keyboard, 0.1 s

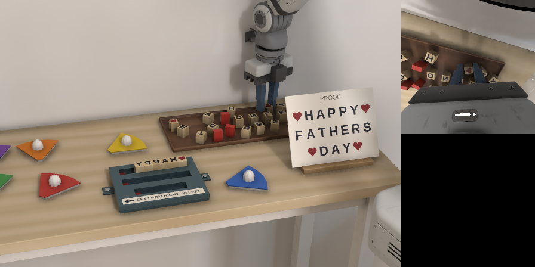R 167 714 1386, 0 100 1, 81 -1 58, 25. Base. Camera 743, 1 50 87, 100 -1 0

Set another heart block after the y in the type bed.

> x23
